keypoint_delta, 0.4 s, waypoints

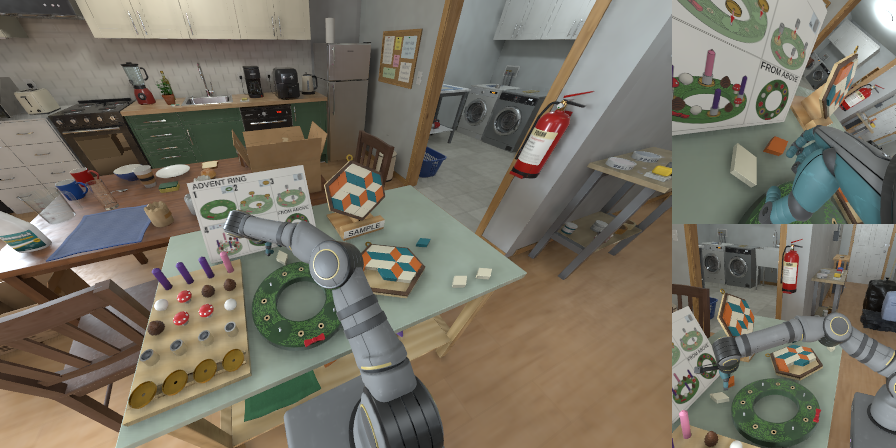R -198 563 556, 0 100 1, 66 -1 75, 27, tips 13 12 91, 13 67 92, 5 37 62. Base. Camera 1449, 0 63 78, 100 0 0

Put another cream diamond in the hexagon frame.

R502500501496499496502499502t500500500i500500500m500500500 B501509500
